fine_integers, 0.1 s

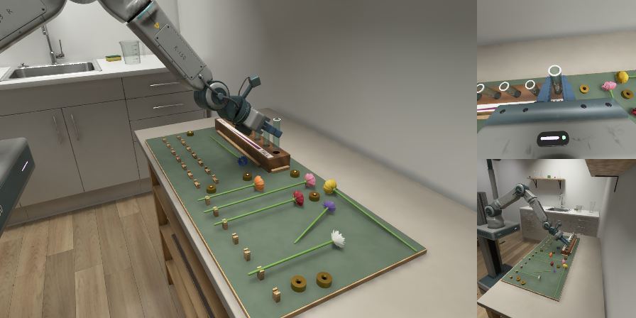R 805 91 941, 81 10 -57, 12 -99 0, 19. Base. Camera 440 -679 1273, 28 85 -44, 95 -33 -2
80481,9065,94066,-27358,-1623,-14224,1853,0,0,0

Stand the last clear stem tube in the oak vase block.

80488,9074,93252,-27358,-1639,-14228,1259,0,1,0
